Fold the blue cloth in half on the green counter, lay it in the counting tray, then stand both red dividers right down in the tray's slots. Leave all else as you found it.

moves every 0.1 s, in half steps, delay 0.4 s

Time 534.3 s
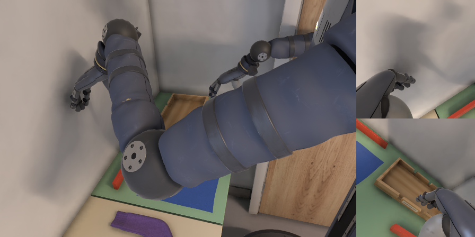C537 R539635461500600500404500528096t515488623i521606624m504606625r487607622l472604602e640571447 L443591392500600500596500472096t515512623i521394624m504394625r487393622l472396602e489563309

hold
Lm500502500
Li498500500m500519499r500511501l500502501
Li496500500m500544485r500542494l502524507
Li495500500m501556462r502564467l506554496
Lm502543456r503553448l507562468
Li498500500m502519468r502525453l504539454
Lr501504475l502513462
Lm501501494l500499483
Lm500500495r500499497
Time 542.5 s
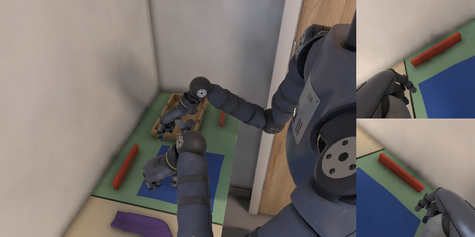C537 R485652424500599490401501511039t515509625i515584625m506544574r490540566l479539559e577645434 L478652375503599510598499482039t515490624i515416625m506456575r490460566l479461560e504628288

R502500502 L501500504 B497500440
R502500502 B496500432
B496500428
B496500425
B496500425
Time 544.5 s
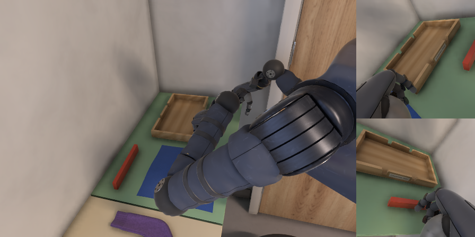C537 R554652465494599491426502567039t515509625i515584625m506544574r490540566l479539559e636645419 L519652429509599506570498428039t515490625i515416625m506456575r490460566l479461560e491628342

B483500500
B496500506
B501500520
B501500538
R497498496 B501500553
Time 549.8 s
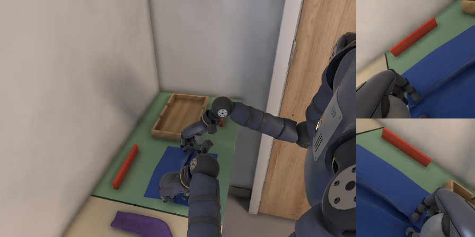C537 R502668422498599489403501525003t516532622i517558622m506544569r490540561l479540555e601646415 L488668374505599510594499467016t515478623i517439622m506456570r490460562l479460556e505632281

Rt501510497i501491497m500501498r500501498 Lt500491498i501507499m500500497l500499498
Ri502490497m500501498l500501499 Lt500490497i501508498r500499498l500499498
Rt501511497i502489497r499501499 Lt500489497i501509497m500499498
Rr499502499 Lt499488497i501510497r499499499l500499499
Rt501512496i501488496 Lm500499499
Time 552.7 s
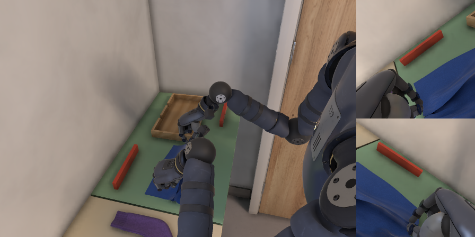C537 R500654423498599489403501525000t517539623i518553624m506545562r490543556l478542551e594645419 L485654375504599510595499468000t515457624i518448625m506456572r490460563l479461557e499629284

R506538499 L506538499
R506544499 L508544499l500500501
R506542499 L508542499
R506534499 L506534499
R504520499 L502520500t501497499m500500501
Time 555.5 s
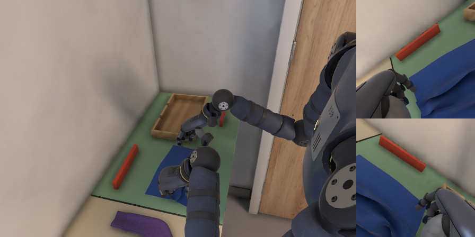C537 R502661422496599490403499525043t515507624i515586625m506543574r490540564l479539558e601646416 L488661374502599510595501468042t515492624i515415625m506456574r490460566l478460558e503631282

R516520497 L513520496
R528508495 L525510490
R532506495 L529510489
R533506494t500493501 L531510489
R533506492t499491501 L531508491t499512501
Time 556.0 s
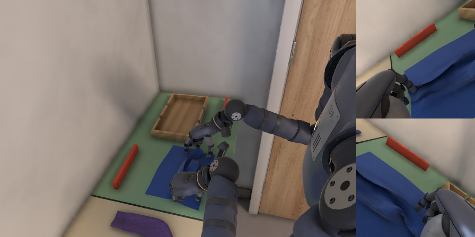C537 R507666419489599492403491524042t515508624i515586625m506543574r490540566l478539560e612646412 L495666373495599513595509469042t515492624i515415625m506456574r490460566l478461559e508634280

R531504493t499489501 L531508491t499515501
R522504496t499487500 L523506492t498518501
R512504498t499487500 Lt498519500
R504492499t498487499 L506494497t498519499e492496503
R502472500t498488499 L506474497t498519499
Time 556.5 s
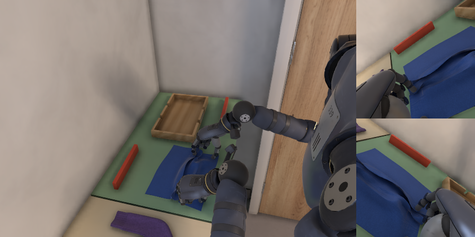C537 R515667417489599492403491524034t516516624i515586625m506543574r490540566l478539560e620645411 L501667371495599513595509469031t516481623i515415625m506456574r490460566l479461559e511636279

R502454500t499496499 L502454500t499508499
R500448500t500505500 L500448500t501494500
R500464500t501507500 L500462500t501490501
hold
R500498500 Lt500495500
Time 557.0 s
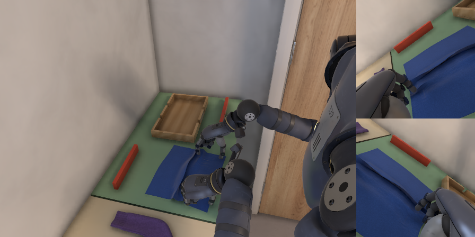C537 R518664417489599492403491524048t514502624i515586625m506543574r490540566l478539560e622645411 L504664370495599513595509469050t514500624i515415625m506456574r490460566l479461559e510636279

L500500500t500498500
hold
R487502504499500496500 L483502505499500496500
R467504510499500492500 L460504513497500492500
R442508518498500490500 L432508520496500489500e471480509
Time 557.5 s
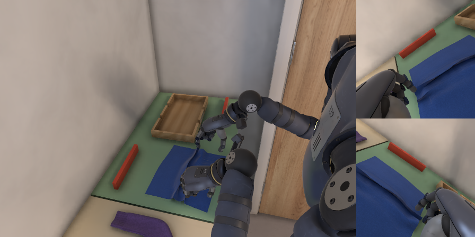C537 R518657417489599492403491524043t515507624i515586625m506543574r490540566l478539560e619645413 L504657370495599513595509469043t515493625i515415625m506456574r490460566l479461559e509636281

R423512526496500487500 L411512528496500487500e464474514
R417510525495500483500 L404512529495500485500e465474520
R421510524497500484500 L407510528495500485500e468476524
R444516518498500490500 L432516520498500488500
R471526509499500494500 L463524510
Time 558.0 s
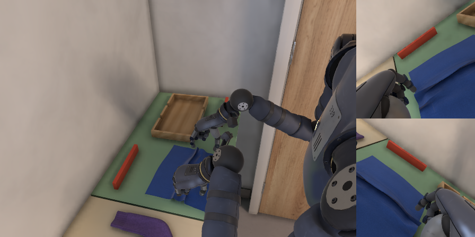C537 R511658419494599491403496524043t515507624i515586625m506543574r490540566l478539560e610646416 L496657373500599511595503469042t515492624i515415625m506456574r490460566l479461559e506633283

R490532504 L489532504500500500500
R496534501 L498536500
R490526504 L494526501
R479512508 L486510502
R471506509 L482506503
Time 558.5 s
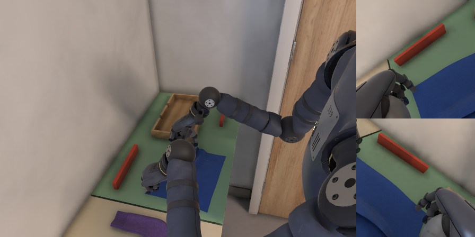C537 R495662424506599488403509524043t515507624i515586625m506543574r490540566l478539560e589644420 L476662379512599507595491469042t515492624i515415625m506456574r490460566l479461559e499628288

R468504512 L476506504i499496500
R468504512i500507500 L474506504i499493500
R468504512i500508500 L476506504i499490500
R471504511i500509500 L478506504i499489500
R475504510i500510500 L480504503i499488500
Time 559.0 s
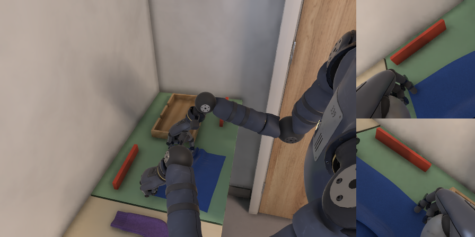C537 R491667425505599488403508524040t515507624i515580625m506543574r490540566l478539560e586643420 L474667379511599508595492469039t515492624i516420625m506456574r490460566l479461559e500629288

R483504507i500510500 L486504502i499487500
R490502504 Li499488500
R496488503i499509500 L496490499i499489499
R498470502i499507500 L498472498i499490499
R498456500i500499500 L498456500i500499500
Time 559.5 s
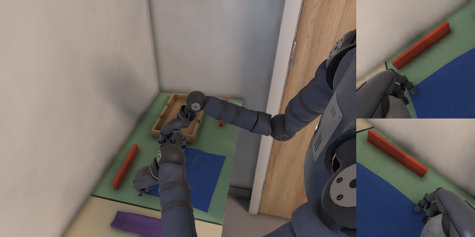C537 R484667428505599488403508524041t515508624i516583625m506543574r490540566l478539560e580641421 L469667380511599508595492469040t515492624i515418625m506456574r490460566l479461559e499628289

R502450500i500495500 L502450500i501506501e481482505
R502462500t500501501i500494500 L502462500i501507501
Ri500496500 L500484500i501506500
hold
L500500500
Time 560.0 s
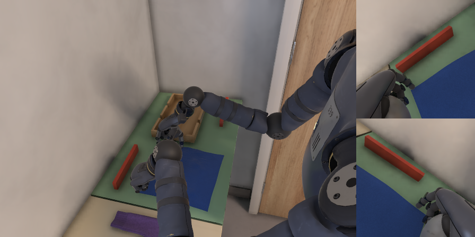C537 R482661428506599488403508524045t515507624i515592625m506543574r490540566l478539560e577640422 L468662380511599507595492469046t515492624i514407625m506456574r490460566l479461559e497627290

Rt500499500i500498500 Lt500499500i500501500
R515494495500502502500t500502500i500496500 L513494496t500497500i500504500
R535488490501502504500t500498500i500499500 L533488490500500502500t500501500i500501500
R558482484501500506500t500504500i500495500 L558482482503500506500t500496500i500505500
R575476477501500508500t501514499i501486499m500500497r500500498l501500498 L577476476504502510500t500499500i500499500
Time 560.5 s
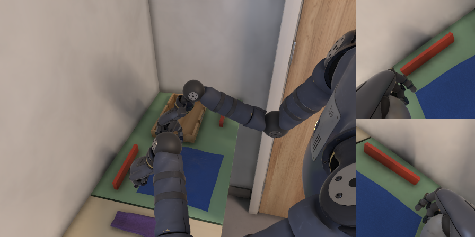C537 R482657428506599488403508524041t515508625i515586625m506543574r490540566l478539560e576639423 L468657380511599507595492469042t515492624i515415625m506456574r490460566l479461559e495625290

R573476477501502508500t500501500i500501500m500500501r500500501l501500500e564518485 L573476477501502508500t500499500
R556482482501502506500m500500501r500500501 L556482482501502506500
R531490491r500500501l500500501 L531492491
hold
L500500500
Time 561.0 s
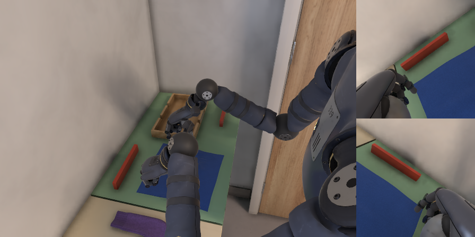C537 R493653425501599489403504525034t515512625i515579625m506544574r490540566l479539559e586643422 L479653377507599509595496468037t515489624i515418625m506456574r490460566l479461559e498627287

R500500500500500500500
hold
R500500500
R498516502 L498514502
R499538506 L497536507
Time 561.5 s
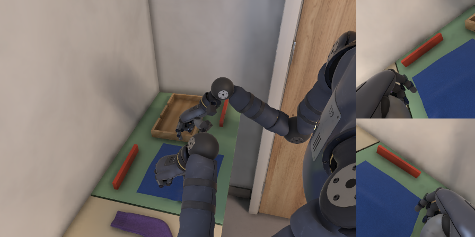C537 R501650423498599490403501526039t515510625i515584625m506544575r490540566l479539560e593644420 L487651375505599510595499468039t515490624i515416625m506456574r490460566l479461559e500629285

R499554508500502500500 L498552511500502500500
R500560510 L498560511e511508492
R499552506500502500500 L497552507500502502500
R500538502 L496538503
R500528500 L500528500
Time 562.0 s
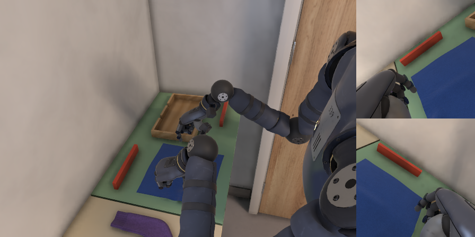C537 R501654423498599490403501526039t515509625i515584625m506544575r490540566l479539560e595645419 L486654375505599509595499468039t515490624i515416625m506456574r490460566l479461559e501630285

R502524500 L500524500
R500516500 L500516500
hold
R500508500
hold
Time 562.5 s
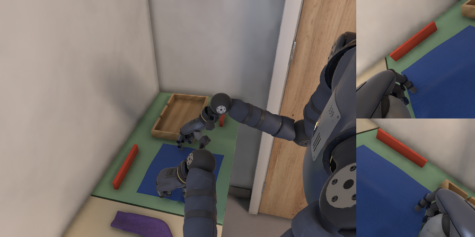C537 R501666425498599489404501527039t515509625i515584625m506544575r490540566l479539560e600646417 L486666377504599509594499466039t515490624i515416625m506456574r490460566l479461559e503632284

Rt500501499i500498500 Lt500499500i499502500
Rt500504500i500495500 Lt500496500i500505500
Rt500505500
Ri500495500
Li500505500
Ri500499500
Lt500499500i500502500
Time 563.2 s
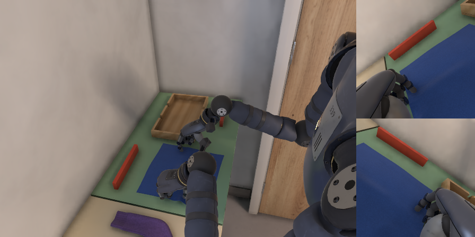C537 R501668424497599490404500527039t515510624i515583625m506544575r490540566l479539560e601646416 L486667377504599510594500466039t515490624i515417625m506456574r490460566l479461559e504632283

Lt501491500i501509500m500500498r500500499l500500499
Rt500501500 Lt501483498i501517498m500500497r500500497l500500497
Rt501508500i501490500m500500498r500500499l500500499 Lt502478497i502521497m500500497l501500497
Rt501516498i502483498m500500497r500500497l500500497 Lt502478496i502520496m500500497r500500497
Rt501521497i502478497m500500497l501500497 Lt501480497i501515497m500500497r500500497l501499498
Rt501521497i502479497m500500497r500500497 Lt500487498i501511498m500500497l501499498
Rt501520496i501485497m500500497r500500497l501501497 Lt500489498i501509499m500500497r500500497l500500498
Rt501518497i501490498m500500497 Lt500491497i501508498m500500497r500500497l500500498
Rt501515497i501492498m500500497r500500497 Lt501490497i501508498m500500497l500500498
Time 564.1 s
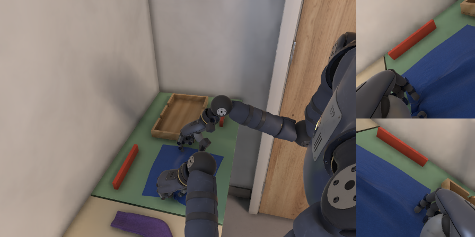C537 R501668425498599490404501527030t515515624i515576625m506544572r490540564l479539558e600646416 L486668377504599510594499466009t516471622i517438622m506456570r490460563l479461556e504632283

Rt501511498i501493499m500500497r500500497l500500498 Lt501489497i501509497m500500497r500499497l500499498
Rt500510498i500494499m500500497l500500498 Lt500489497i501510497m500500497l500499498
Rt500509498i500493499m500500497r500501497l500500498 Lt500488497m500499498
Rt500511497i501492498m500500497l500501498 Lt501487496i502511496r499499499l500499499
Rt500512496i501491497m500501498 Li502512496m500499499
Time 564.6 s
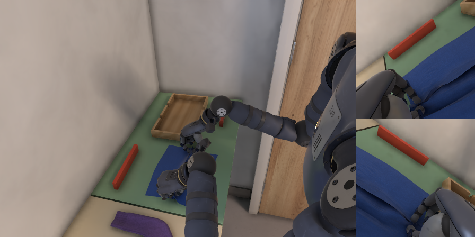C537 R501668424498599489404501527000t517537621i517554621m506544568r490540560l479540554e601646416 L486668377504599509594499466000t516463621i517445622m507456566r490460559l479460553e504632283

Rt501513496i502490496r499501499 Lt501486495r500499499
Ri502489496m500501499l500501499 Lr500498499
Rr499501499 Lt501485495i502513495
Rt501514495r500502499
Ri502488495 Lt501484495
Li502514495
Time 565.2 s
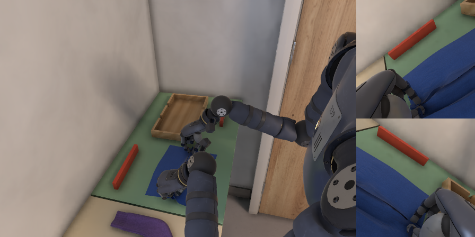C537 R501668424498599490404501527000t517538622i517553622m506544563r490541557l478541551e601646416 L486668377504599510594500466000t516463623i517446623m507455562r490458556l478459551e504632283

R498492502 L498494500
R496476503 L496478501t501484494
R492460503 L494462501t501483494i503515494
R492448503 L494450501i503516493
R494450503 L494450501e479484510
R494458503 L494458501t502484494
R496474503 L496474501
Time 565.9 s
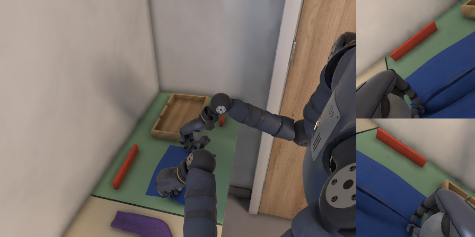C537 R501666425498599490404501527000t517538622i517553623m506545563r490543556l478542551e600646417 L485666377504599509594499466000t516462623i516446624m507455562r490457556l478459551e503632284

L498490500
hold
hold
hold
hold
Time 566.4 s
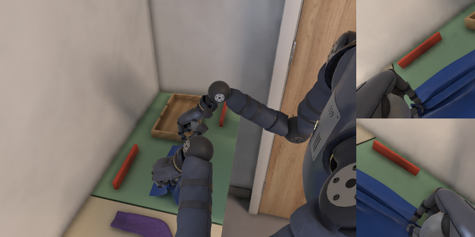C537 R499654425498599490404501527000t517538622i517553623m506545563r490543556l478542551e594644420 L484655377504599509594499466000t515461623i516446624m507455562r490457556l478459551e499629286

R485486505 L485486505
R466470512 L465470510
R446456517 L446456517
R435448521 L435448521
R433442522 L433444522
R438446519 L438446519
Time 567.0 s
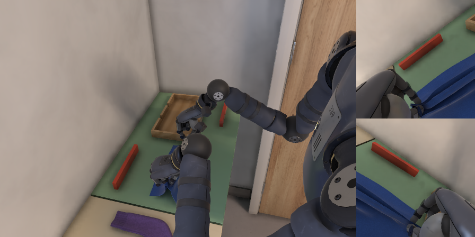C537 R497652426498599490404501527000t517538622i517553623m506545563r490543556l478542551e592644420 L482652378504599510594500466000t515461623i516446624m507455562r490457556l478459551e499628287

R452458514 L452458514e473468519
R467474510 L467476510
R494502501 L494504501500500500500
R519526495 L517526495
R539542489 L536542488
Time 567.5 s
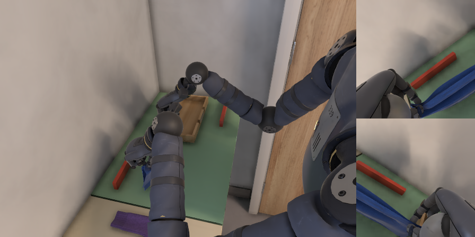C537 R480639432499599489404501527000t517538622i517553623m506545563r490543556l478542551e572636426 L465639383504599509594499466000t515461623i517446624m507455562r490457556l478459551e491620294

R548548486 L548548484
R554554483 L556552482
R560556482 L562554481
R562554481 L561554479
R562550481 L561552479
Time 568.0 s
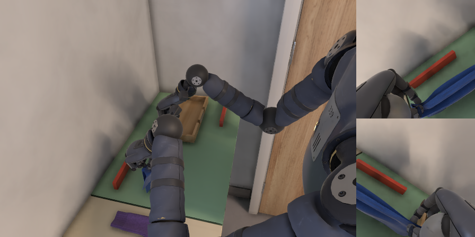C537 R483643431498599490404501527000t517538622i517553623m506545563r490543556l478542551e573637425 L468643383504599509594499466000t515461623i517446624m507455562r490457556l478459551e491621293

R562548481 L562548481e528522475
R562546481 L562546481
R558540482 L558538482
R552532483e563504475 L554530483
R544520486 L544520484
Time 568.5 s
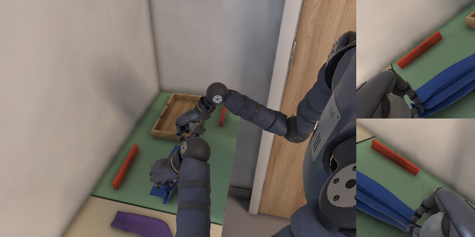C537 R499658426498599490404501527000t517538622i517553623m506545563r490543556l478542551e593644420 L484658377504599509594499466000t515461623i517446624m507455562r490457556l478459551e500629286

R532510488 L532512488
R517504495 L517508495i503516493
hold
R500502502 L500502500
hold
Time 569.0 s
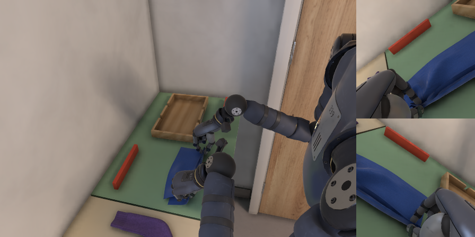C537 R513666421498599490404501527000t517538622i517553623m506545563r490543556l478542551e611646414 L498666373504599510594499466000t515461623i517446624m507455562r490457556l478459551e507634281

hold
L500498500
hold
Ri502488495
R500498500t500508497i501495498m500500502r500499502l500499501 Lt500491497i499509496m500501503r500501502l500500501
Rt499495500i499507501m500499507r500499504l501498505 L500498500t499505500i497495500m500502507r500501504l500501503
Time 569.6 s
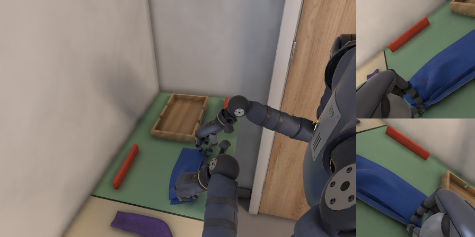C537 R515666421498599490404501527000t517538622i517553623m506545563r490543556l478542551e614645414 L499666372504599509594499466000t516461623i519446625m507455562r490457556l478459551e509635281

R500498500t499487502i498515502r500497507l501497506 Lt499514501i497485501m500500508r500503507l500501505
Rt499485502i498517502m500499509r500498508l500499505 Lt500516501i497483501m500499506r500502508l500501504
Rt499489502i498511502 Li498487501m500500505
R500498500502500500500r500500502l500500502 L500498500502500500500t500505500i499496500r500500502l500500502
R500488498508500499500r500500501 L500490498508500499500t500501500m499501503r500500501
R499478496516500497500i500499500r500500501l501500502 L500480498513500496500
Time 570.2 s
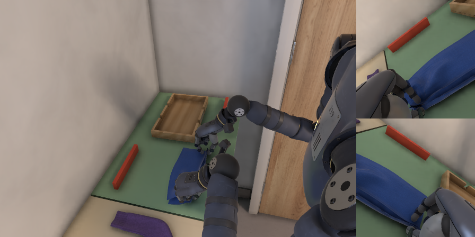C537 R515666421498599490404501527007t516531623i516563624m507544569r490541561l479539556e614645414 L499666372504599509594499466006t515468624i516438625m507456570r490459561l478460555e508635281

R499470494522500496500 L499470496517500495500l501500501
R499466494523500494500 L499466496519500495500
R499468496523500494500l500500501 L500470498519500495500e495492472
R499474496519500495500 L500476498515500493500l500501501
R500486498 L500484498510500496500
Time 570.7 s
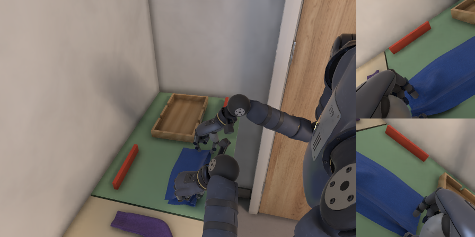C537 R515663421500600498404500527019t515523625i515570626m507543574r490540566l479539559e612646414 L499663372507598516594499466018t515476624i515430625m506457574r490460566l478460557e509635278

R500494500
Ll500500501
hold
R502504498 L500504500
R509518492 L510518496
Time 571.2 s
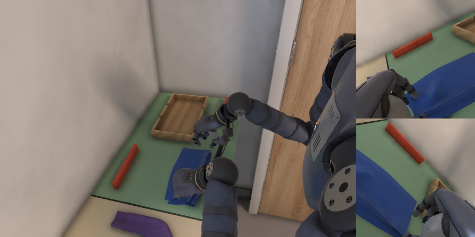C537 R515657420504599513404500527019t515523625i515570626m507543574r490540566l478539560e606646415 L499657372511595529594500466018t515476624i515430625m506457574r490460566l478461559e508633272

R518532487502500500500 L519532493
R516536489 L517536493
R509534494 L509534494
R504532497 L502532498
R500530500 L500530500
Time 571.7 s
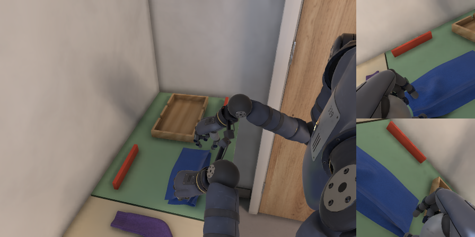C537 R516659419504599513404500527019t515523625i515570626m507543574r490540566l478539560e608646415 L501659372511595529594500466018t515476624i515430625m506457574r490460566l478461559e509634271

R500518500 L500516500
hold
hold
hold
Rt500506500i500494500 Lt500496500i500505500
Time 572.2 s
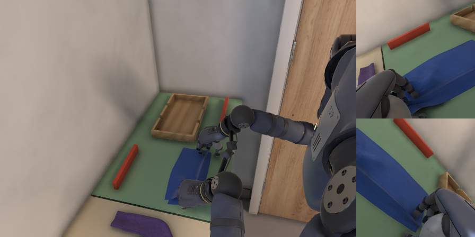C537 R518667418504599514404500527018t515523625i515570626m507543574r490540566l478539560e614646412 L502667371510595529594500466018t515477624i515430625m506457574r490460566l478461559e513635268

hold
Ri500493500
Rt500506499i501491499 Lt500496500i500506500
Rt500505500i501495499 Lt500496500i500506499
Li500507499
Rt500503500 Lt500497500i501508499
Rt500505500 Lt499497500i500505500
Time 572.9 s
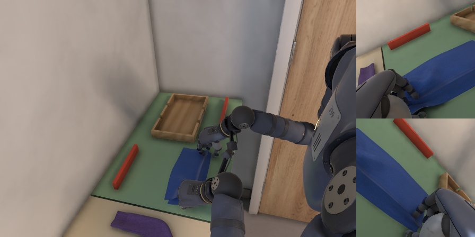C537 R517667418503599514404499527012t515528625i514568626m507543574r490540566l478539560e615646412 L502667371510595529594501466014t515473624i515431626m506457574r490460566l478461559e513635268

Lt499496500i500505500
Rt500505500 Li500505500
Rt500505500 Lt500496500i501506500
Rt500505500 Lt500496500i501507499
Rt500506499 Lt500496500i501508499
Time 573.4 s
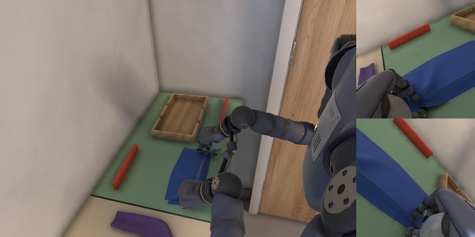C537 R517667418503599514404499527006t515534625i515567626m507543574r490540566l478539560e615646412 L502667371510595529594501466006t516469624i516438626m506457574r490460566l478461559e513635268

Rt500508499 Lt500496500i501507499
Ri500499500 Lt500495500i501506499
Lt500495500i501507499
Rt501504500 Lt500494499i500503499
Rt501505498i501493498r500500499l500500499 Lt500494498i500507498
